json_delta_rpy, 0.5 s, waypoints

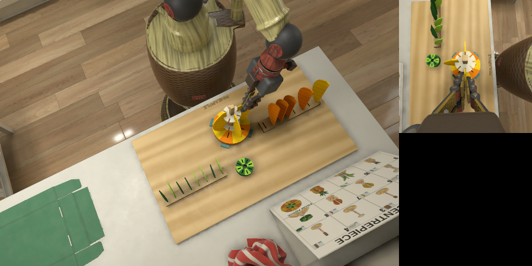R 391 153 157, 9 -26 -96, -94 -33 0, 2. Camera 780 29 1028, -34 -4 -94, 12 99 -8

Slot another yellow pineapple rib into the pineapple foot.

{"arm": {"position": {"x": 0.0, "y": -0.1, "z": -1.6}, "rotation": {"roll": 0.5, "pitch": 0.1, "yaw": 0.0}, "grip": 0.13}}
